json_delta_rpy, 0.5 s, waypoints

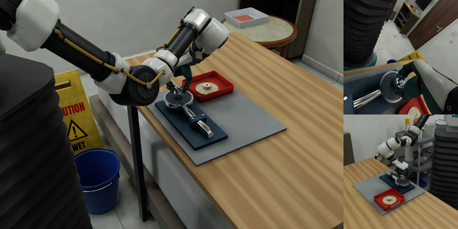R 458 -316 98, 0 1 -100, -10 99 1, 22, tips 15 27 124, 24 64 125, 6 64 125, -10 42 56, -22 42 51. Base. Camera -399 -722 696, 72 36 -60, 44 -90 -2

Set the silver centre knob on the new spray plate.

{"arm": {"position": {"x": 0.8, "y": 0.2, "z": -4.5}, "rotation": {"roll": -0.4, "pitch": 0.0, "yaw": -20.1}, "grip": 0.08, "thumb": {"thumb_x": 1.2, "thumb_y": 17.4, "thumb_z": -5.0}, "index": {"index_x": -1.3, "index_y": -8.3, "index_z": -2.6}, "middle": {"middle_x": 0.1, "middle_y": -7.5, "middle_z": -3.0}, "ring": {"ring_x": -0.1, "ring_y": -0.5, "ring_z": 0.7}, "little": {"little_x": 0.3, "little_y": 0.0, "little_z": -0.1}}, "base": {"forward": 0.0, "left": -0.2, "turn_left": 0.0}}
